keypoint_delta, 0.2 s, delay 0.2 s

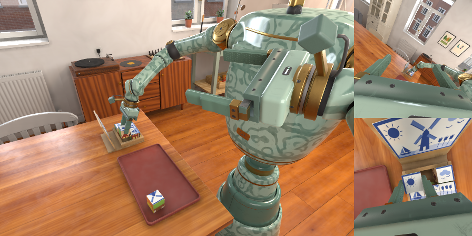R -250 563 803, -30 94 -17, -50 0 86, 44. L 60 117 320, -79 7 62, 57 -30 76, 110. Base. Camera 649, 0 53 85, 100 0 0

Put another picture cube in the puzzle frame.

R502527500494500509504500492 B500500500
